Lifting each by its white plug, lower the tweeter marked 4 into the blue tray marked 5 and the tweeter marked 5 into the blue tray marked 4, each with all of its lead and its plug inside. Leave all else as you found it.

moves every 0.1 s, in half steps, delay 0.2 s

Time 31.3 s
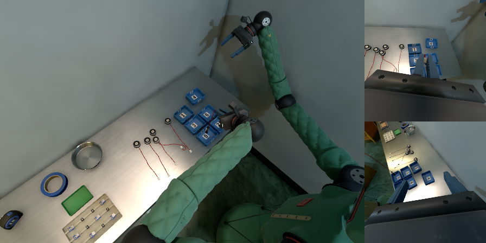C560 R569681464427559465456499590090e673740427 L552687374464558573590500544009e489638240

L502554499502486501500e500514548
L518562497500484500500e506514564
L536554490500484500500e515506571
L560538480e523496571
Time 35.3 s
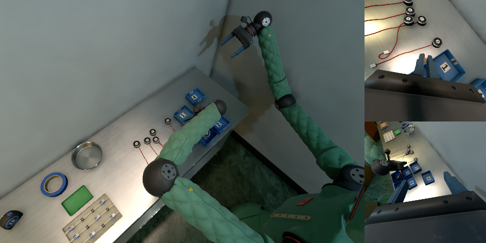C560 R569681464427559465456499590090e673740427 L517744384429570496494500600009e493661284

L536496415501482490500e491488472
L550496423501480490500e508470488
L565494436501480490500e512480503
L580496455501480490500e522476523
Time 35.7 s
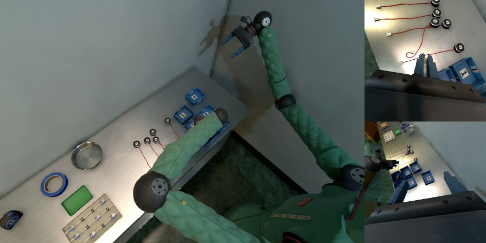C560 R569681464427559465456499590090e673740427 L521744368434574488482500598009e490658277

L585500479503480490500e539468545
L588498507503478490500e540484562
L581498530503480490500e536508569
L559502547502488492500e532518568
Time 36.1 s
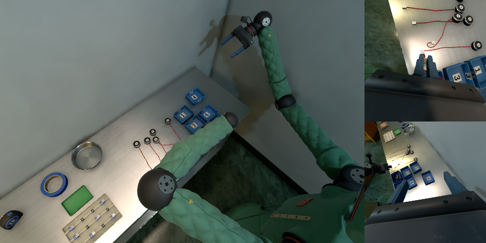C560 R569681464427559465456499590090e673740427 L537744358442579480468500595009e496650279

L539502551501496496500e540500562
L522498538e542484548
L512496524e532486532
L505498510e515498519
